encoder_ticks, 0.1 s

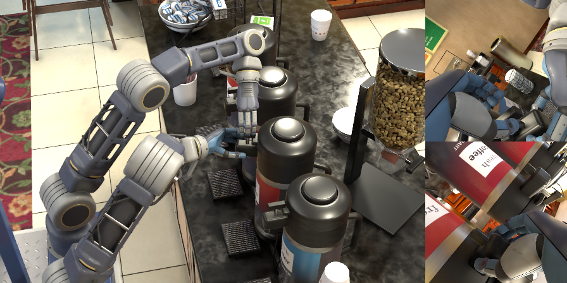R joints -13 35 47 117 -137 65 55, 669 214 344, 90 -35 -26, 36 93 0, 28, tips 13 20 104, 18 60 105, 4 61 105, -10 61 102. L joints 18 36 -10 66 47 110 -125, 670 215 424, -4 -24 -97, 18 95 -24, 32, tips 13 -17 104, 18 -62 105, 3 -62 105, -10 -62 102. Torso joints 715. Camera 367 -1019 1614, 13 70 -70, 98 -19 -2
1902,2450,2581,3383,490,2789,2676,28,13,20,104,18,60,105,4,61,105,-10,61,102,2252,2454,1936,2804,2578,3298,629,32,13,-17,104,18,-62,105,3,-62,105,-10,-62,102,715

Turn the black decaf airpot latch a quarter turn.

1900,2449,2582,3385,492,2791,2677,13,17,55,88,17,38,98,4,48,101,-11,55,101,2251,2453,1936,2816,2576,3289,622,32,13,-17,104,18,-62,105,3,-61,104,-10,-62,102,715
